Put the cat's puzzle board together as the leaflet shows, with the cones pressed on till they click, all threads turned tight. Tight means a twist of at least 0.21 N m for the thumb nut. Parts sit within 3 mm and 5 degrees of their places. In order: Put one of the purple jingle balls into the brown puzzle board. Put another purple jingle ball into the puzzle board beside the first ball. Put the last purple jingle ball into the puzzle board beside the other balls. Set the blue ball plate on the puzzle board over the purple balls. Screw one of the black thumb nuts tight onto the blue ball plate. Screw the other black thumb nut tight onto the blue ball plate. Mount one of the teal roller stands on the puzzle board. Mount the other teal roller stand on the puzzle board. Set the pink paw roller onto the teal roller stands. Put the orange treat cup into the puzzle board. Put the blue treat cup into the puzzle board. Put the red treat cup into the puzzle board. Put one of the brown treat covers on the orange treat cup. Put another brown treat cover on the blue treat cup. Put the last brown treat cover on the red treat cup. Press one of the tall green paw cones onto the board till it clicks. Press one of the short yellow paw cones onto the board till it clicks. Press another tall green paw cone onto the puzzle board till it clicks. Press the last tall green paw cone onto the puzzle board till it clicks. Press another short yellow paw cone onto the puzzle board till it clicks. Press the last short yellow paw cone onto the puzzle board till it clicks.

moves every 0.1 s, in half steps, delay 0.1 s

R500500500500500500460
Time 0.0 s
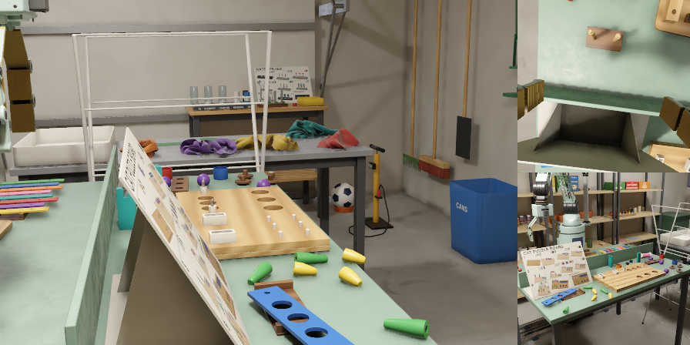C511 R416527450500600500480500598176e336371499

R496502509500498500460
R492504525500496500460
R480506552500492500460
R469510580500488500460
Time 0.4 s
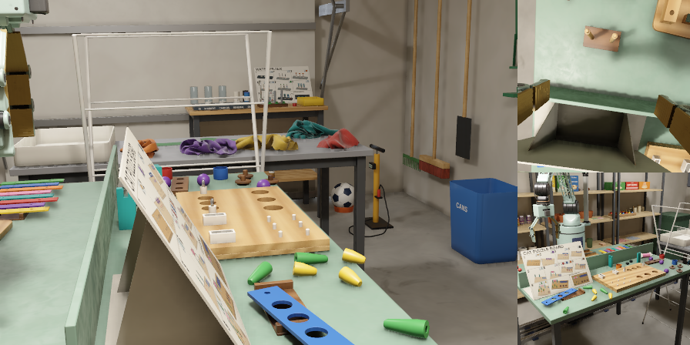C511 R415528453500600500478500598156e335370501

R461512599500484500460
R459514604500482500460
R460514607502482501460
R462514607502484501460
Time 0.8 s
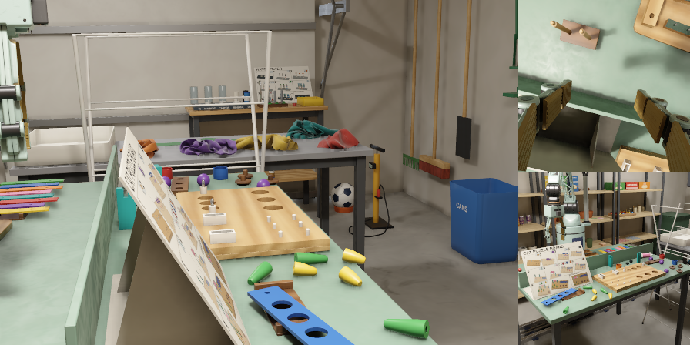C511 R407531474501600499466501594098e332364511

R472514609503482503467
R480516611503482503500
R492518614504482502500
R502518614504482502500
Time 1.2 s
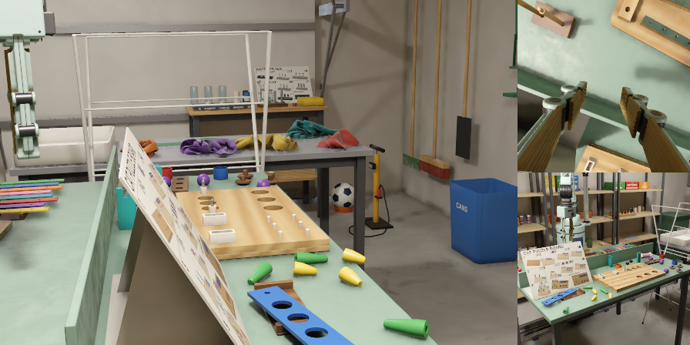C511 R402534498501600498455502589058e330359523

R516520613504482502500
R525522610506482502500
R533520607506482502500
R540520608504482502500
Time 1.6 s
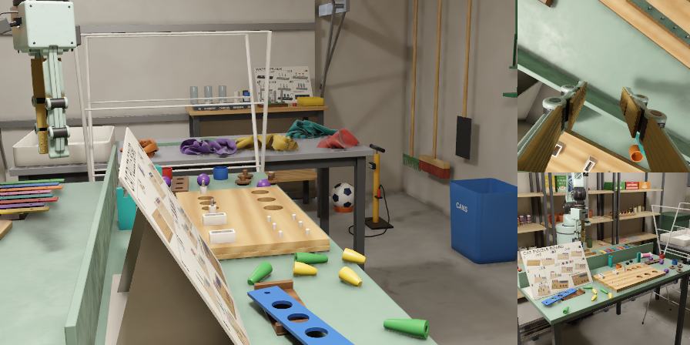C511 R406538521500600498443501582058e335360535

R541520608504482500500
R541520608504484500500
R540520606505484498500
R541520608505482498500
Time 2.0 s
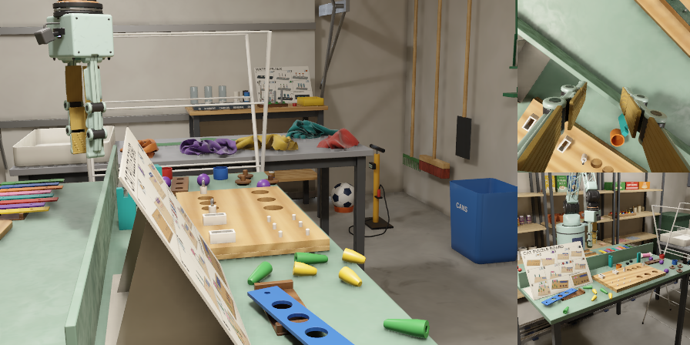C511 R415542543499600498433500575058e343364548

R540520606503482497500
R542520607503482499500
R541520608504484500500
R541522608505484498500
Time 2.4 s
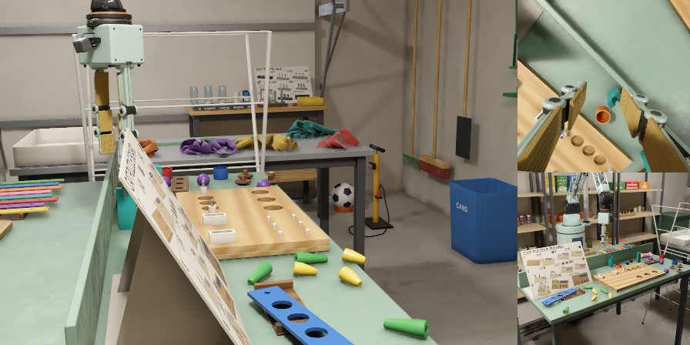C511 R424547565499600498424500565058e350370560

R540522606503482497500
R540520608503482497500
R541520608503482497500
R542520607505482498500
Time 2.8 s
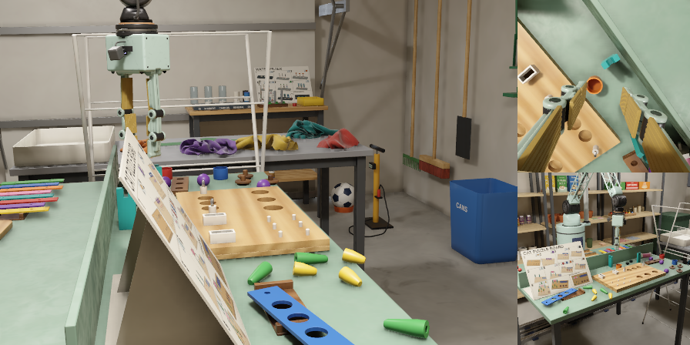C511 R433551588499600498417500555058e356377574

R542520607505484498500
R542522607503484499500
R542522607503482497500
R547520604503482497500
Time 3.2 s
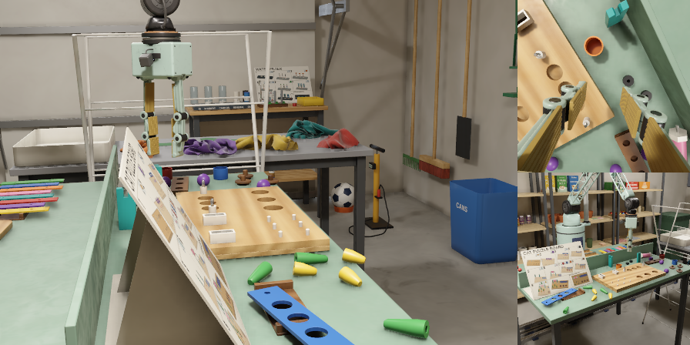C511 R442555610498600498410499544058e362386587

R557520597503482497500
R567522593503482497500
R577522584503482497500
R585520577503482497500
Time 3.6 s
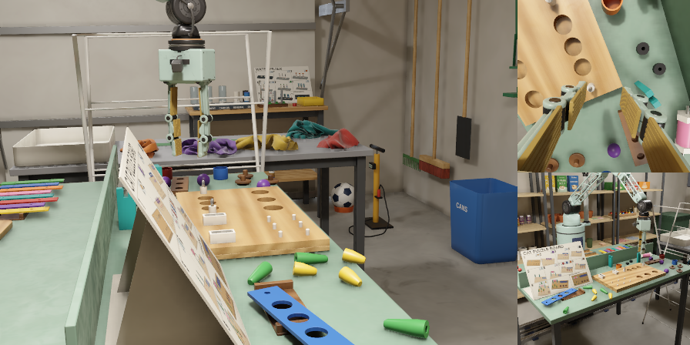C511 R455559630498600498405499532058e369398599

R593518567503482497500
R598518561504482495500
R602518556504482495500
R601518553504484495500
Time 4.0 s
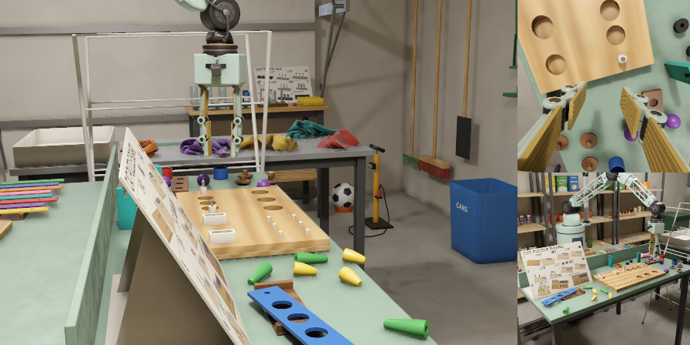C511 R474562643498600499402498519058e379417607

R593518548504486495500
R583520541502486494500
R576522536502488494500
R551530523502492494500
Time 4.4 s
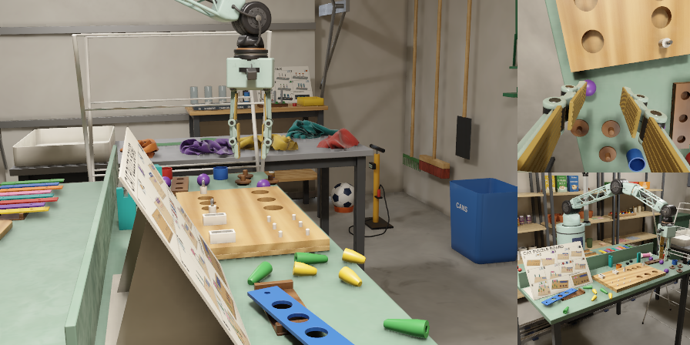C511 R492566653497600499400497508058e389442612

R527536509
R510524502
R504510500
R501500498
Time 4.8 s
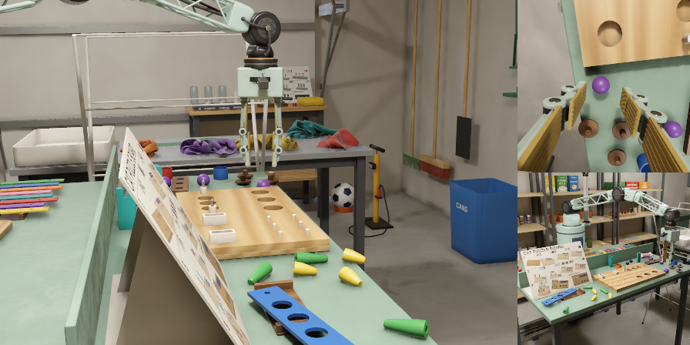C511 R498572655499600499400499505058e393456614

hold
hold
hold
R504508500501500498494
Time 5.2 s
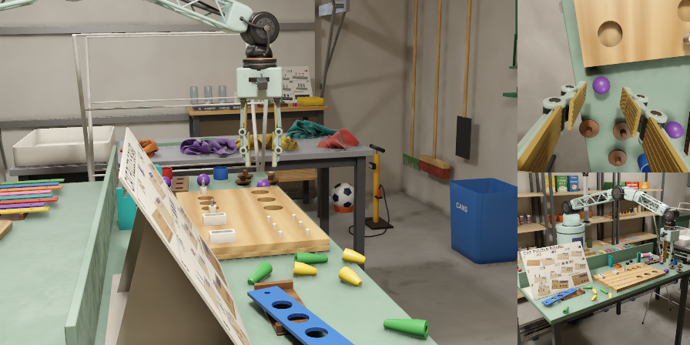C511 R498571655500600500400500506058e392455613

R507520499
R507534499
R504544500
R502550501
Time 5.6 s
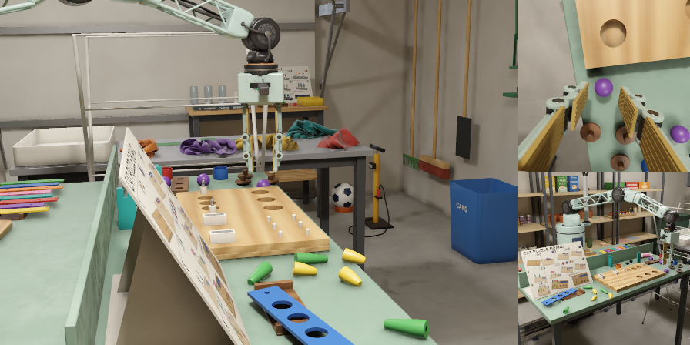C511 R499576655500600500400500506052e393457613

R502550501
R502538501503500499500
R500528500
R500514500
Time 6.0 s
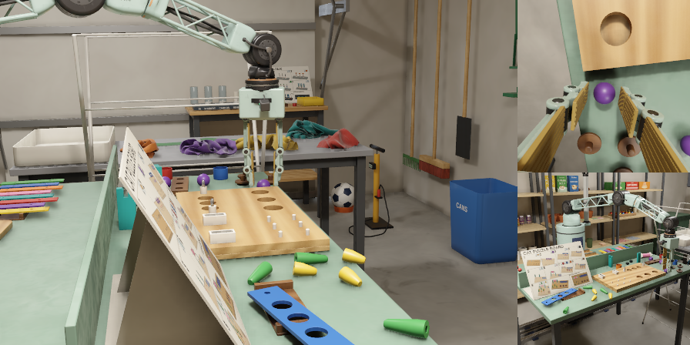C511 R499585655500600500400500506052e394464614

R500504500
hold
R500498500500500500460
R500500500500500500460
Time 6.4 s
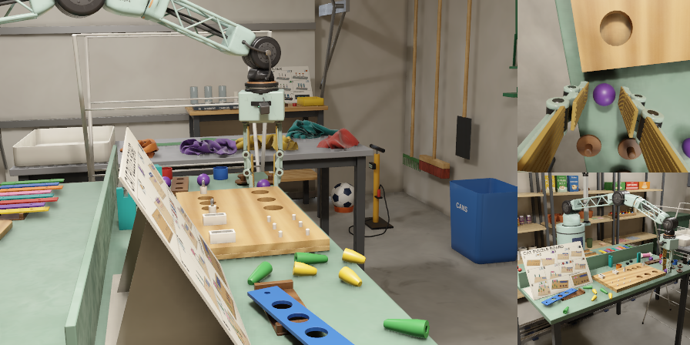C511 R499586655500600501400500506052e395464613

R500500500500500500460
R500498500500500500460
R502500501500500500463
hold
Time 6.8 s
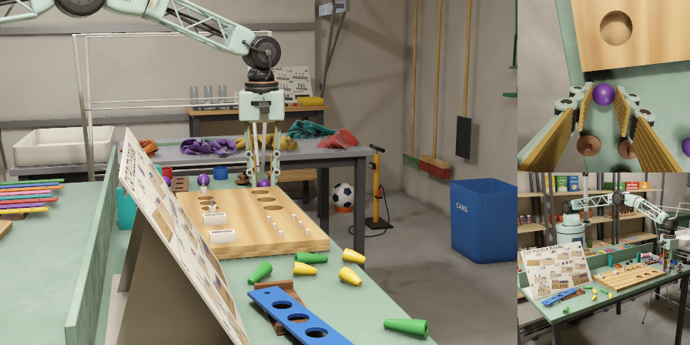C511 R499586655500600501400500506036e395464613

hold
hold
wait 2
R500482500
R500464496
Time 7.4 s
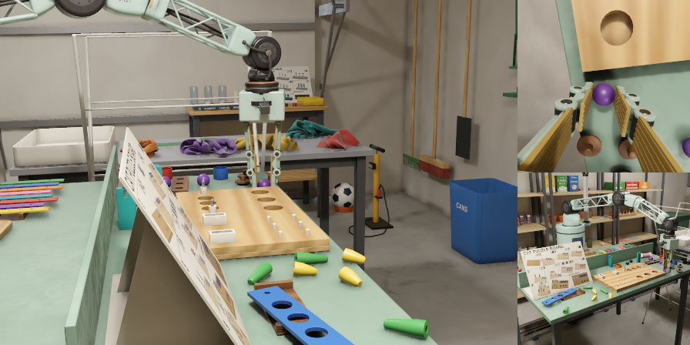C511 R499586655500600501400500506036e395465613

R500450470
R497456440
R480466418
R460478409
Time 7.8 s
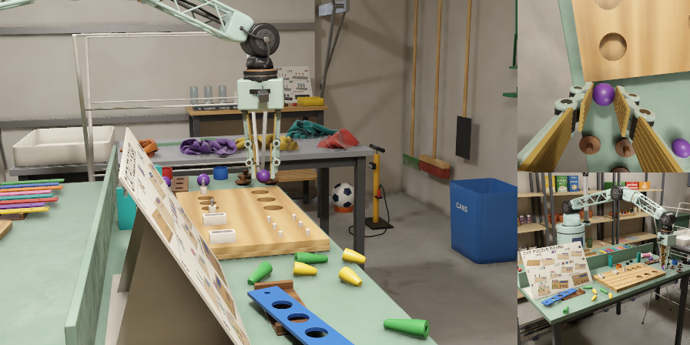C511 R497577644501600501400501506036e393449607

R442488406
R429494410
R419496414
R416496421
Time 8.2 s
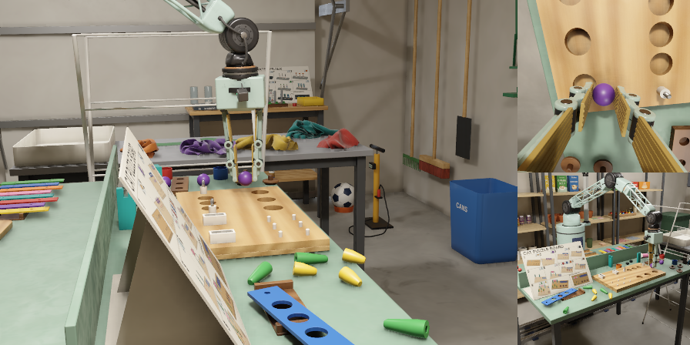C511 R483576626502600502400502506036e387425596

R408496440
R404496460
R428506481
R459518494
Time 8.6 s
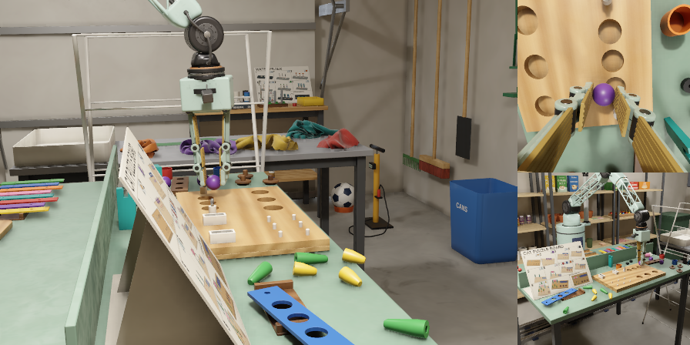C511 R466575617503600502400503506036e381412592

R487520501
hold
hold
hold
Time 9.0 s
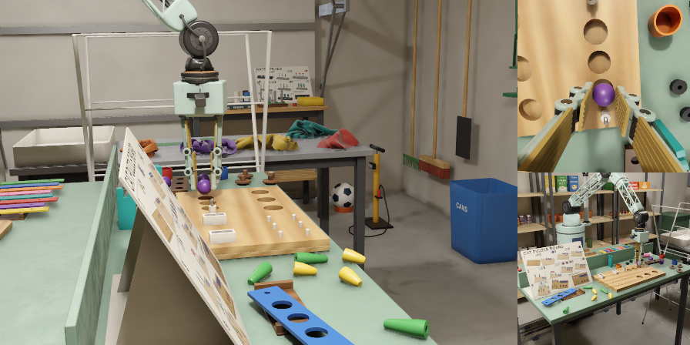C511 R462577617500600501400500506036e380411593

R502506501
R502510501498502499500
R503516499
R502518501
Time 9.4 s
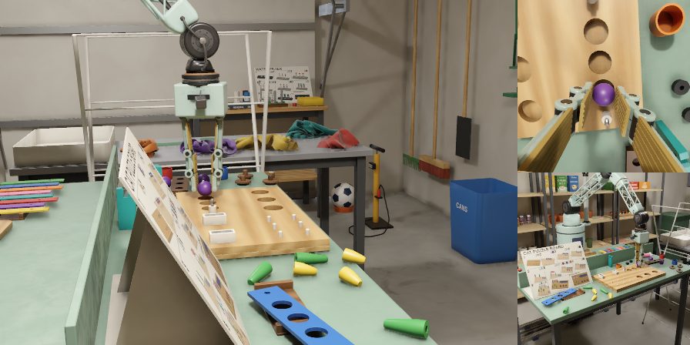C511 R463579617500600500400500506036e381412593

R502520501
R500520500
R500514500
hold
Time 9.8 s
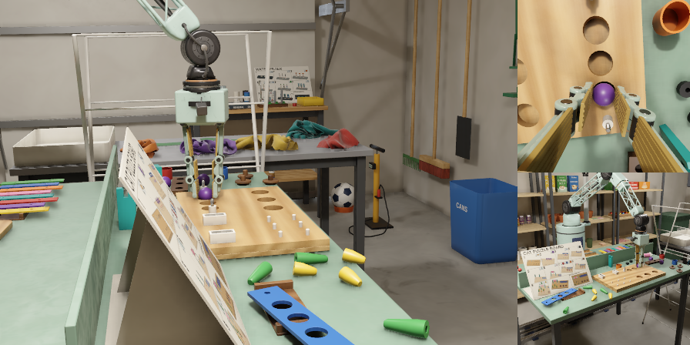C511 R463583617500600500400500506036e382415594

hold
R500500500500500500510
hold
hold
hold
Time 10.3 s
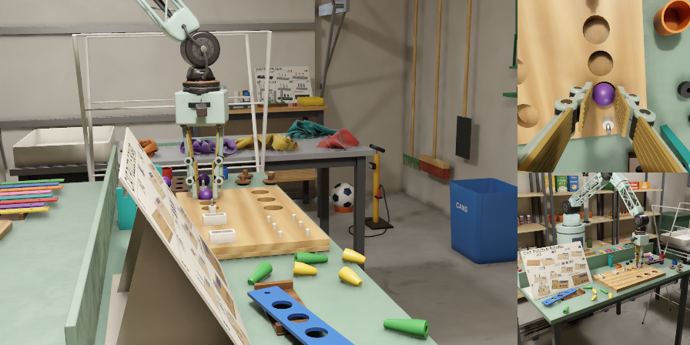C511 R463583617500600500400500506037e382415594

hold
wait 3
R500486500
R498470504500496500512
R495458522500484500500
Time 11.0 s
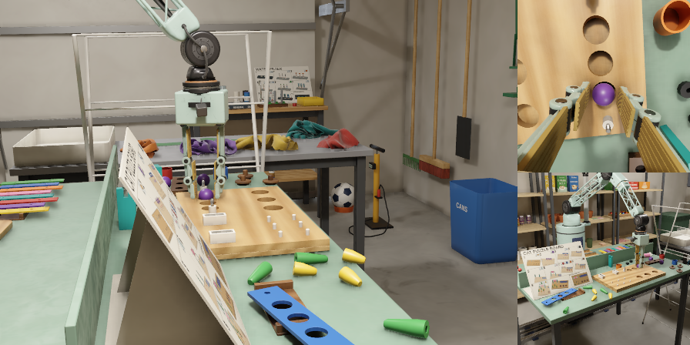C511 R463583617500600500400500506047e382415594

R493460549500470500500
R489468578500454500500
R484478595499442502500
R485486604499436502500
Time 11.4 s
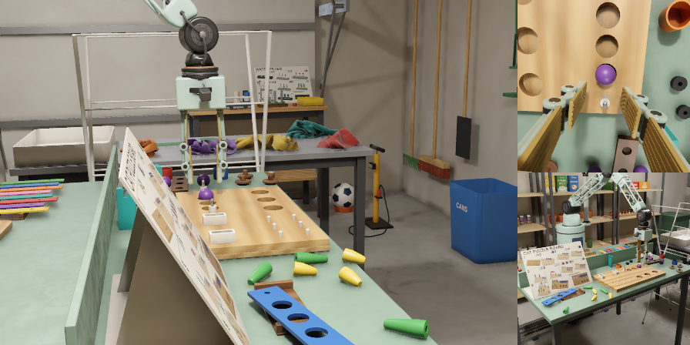C511 R462574626501600500401501486059e378410598

R484486606500434500500
R482484605500434500500
R483482603502436501500
R485484604502436501500
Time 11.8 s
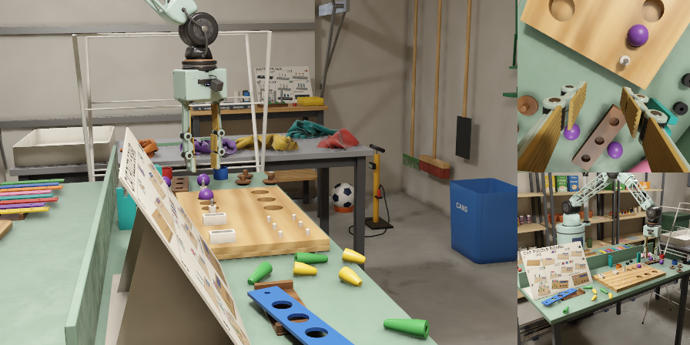C511 R459571648500600499419499441059e374413612

R484486602503436499500
R483490597503438499500
R488500586502444501500
R493514553502468501500
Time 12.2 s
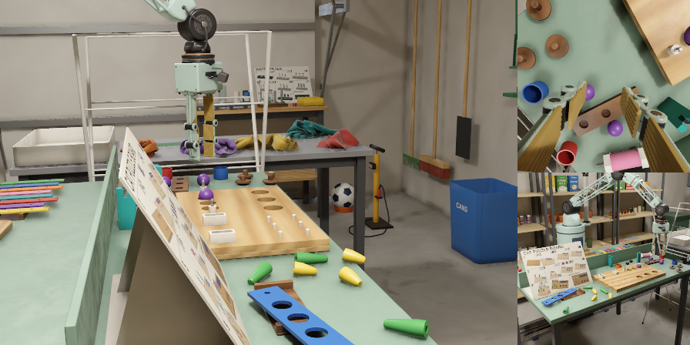C511 R456568670500600499455499411059e371416624

R496526524
R499520502504500500500
R501508498
hold
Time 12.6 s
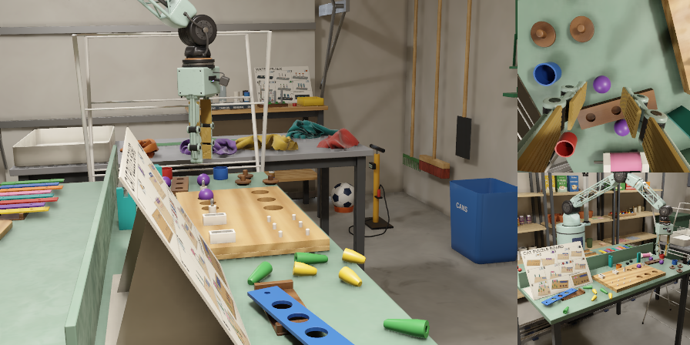C511 R455572677500600499469499405059e371421628

hold
R502510501500500500493
R501520503
R500538504
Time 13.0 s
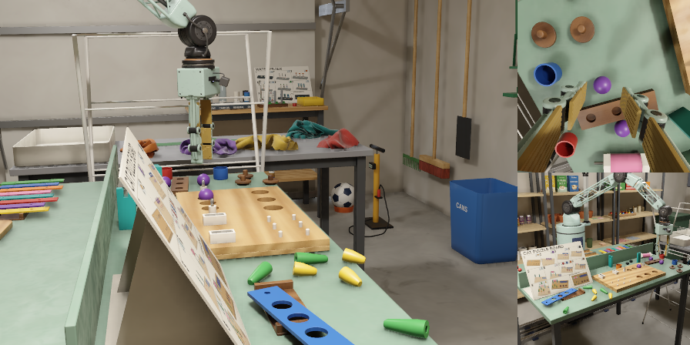C511 R455572677500600500469500405057e371421628

R500548504
R501552503501502498500
R502550501
R500536500
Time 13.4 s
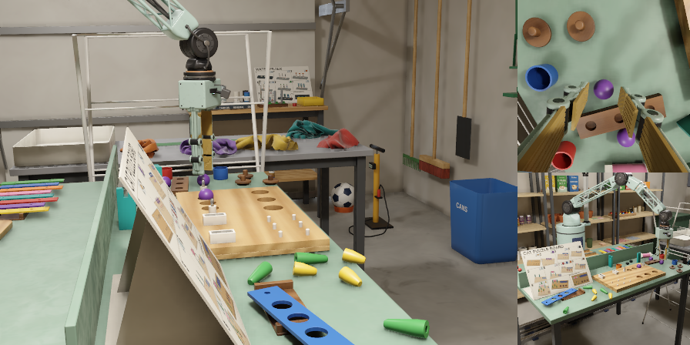C511 R455581678500600500469500405052e373427630

R500526500
R500512500
R500504500
hold
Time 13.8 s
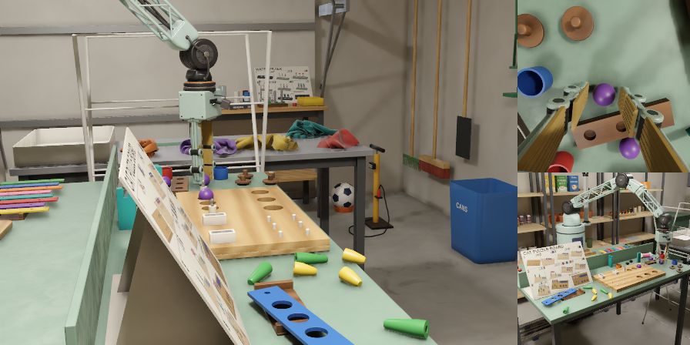C511 R455587678500600500468500405052e375430631

R500500500500500500460
R500500500500500500460
R500500500500500500460
R500500500500500500460
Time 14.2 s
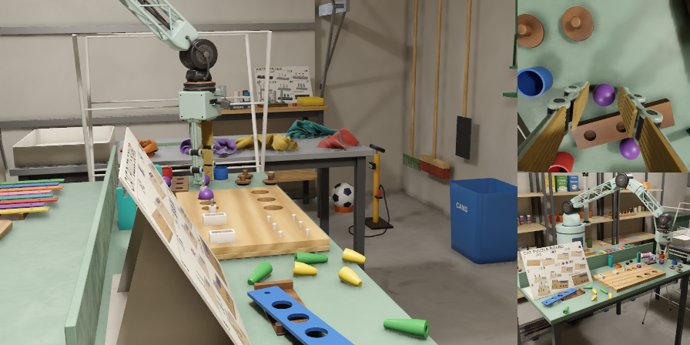C511 R456587678500600500468500405045e375430631

R500500500500500500490
R500500500500500500490
R500500500500500500490
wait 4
R500484500
R496466498
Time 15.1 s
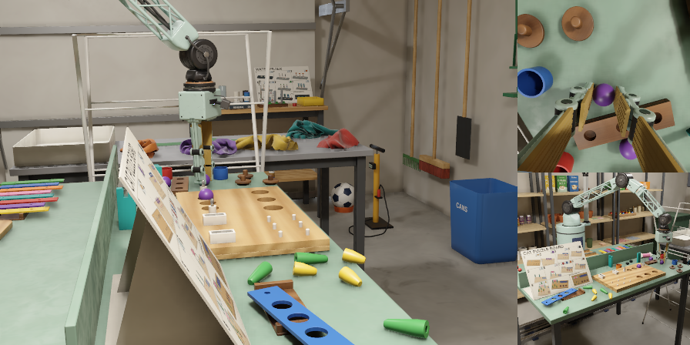C511 R456587678500600500468500405036e375430631

R479446487
R464442472
R459448444499502502500
R464462415498506504500
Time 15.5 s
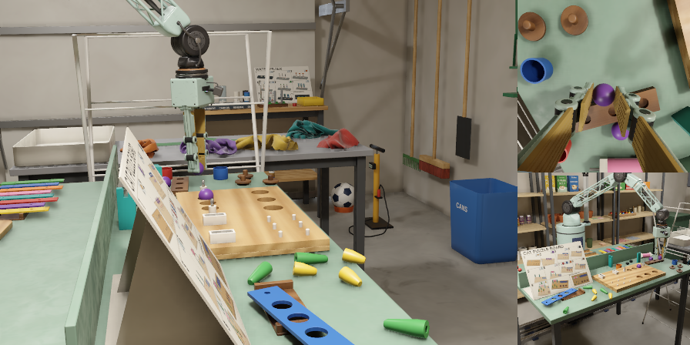C511 R450576674502600501468501405036e370420628

R482480397500516504500
R500488392500524504500
R512496388498528506500
R517500386496526505500
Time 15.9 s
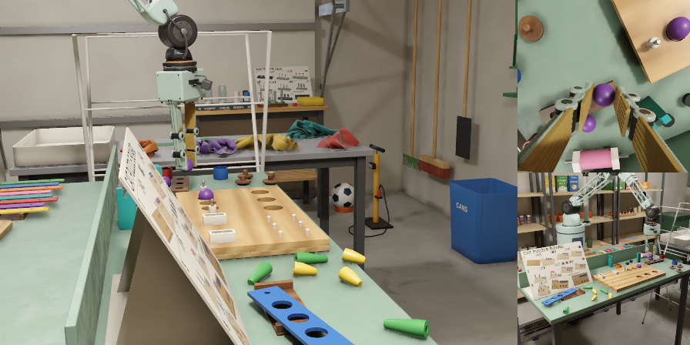C511 R447572653501600502456502410036e368407616

R519502387497526503500
R518502388497524501500
R518500388497524501500
R520500389498526499500
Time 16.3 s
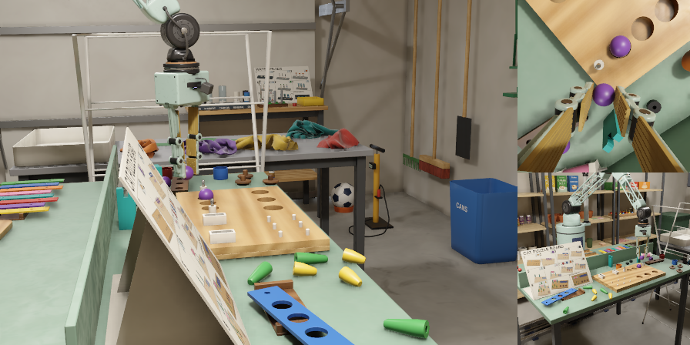C511 R450572629500600501441501420036e372403602

R528502391498528499500
R536508398496528500500
R556518428496518500500
R569528464
